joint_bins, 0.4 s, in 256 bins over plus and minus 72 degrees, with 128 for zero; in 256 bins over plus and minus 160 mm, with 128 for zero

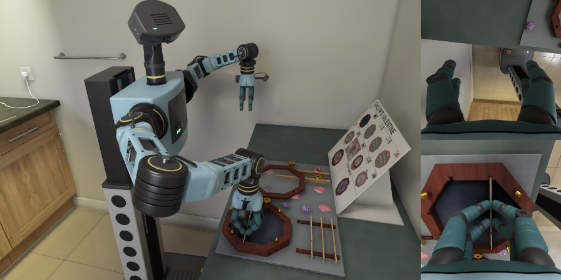R joints 100 63 -117 129 -98 73 71, 362 -216 38, 0 0 -100, -99 10 0, 0, tips 19 -7 130, 19 7 131, -19 7 131, -19 -6 131. L joints 117 95 -94 130 -77 109 -53, 319 360 221, 0 0 -100, 0 -100 0, 112, tips 19 66 131, 19 -66 131, -19 -66 131, -19 66 131. Torso joints 690. Base. Camera 403 -894 662, -18 88 -44, 98 18 -4

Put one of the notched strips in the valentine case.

128 128 128 128 128 128 128 28 128 113 133 128 150 137 128 148 136 128 107 136 128 128 128 128 128 128 128 255 128 128 128 128 128 128 128 128 128 128 128 128 128 128 128 128
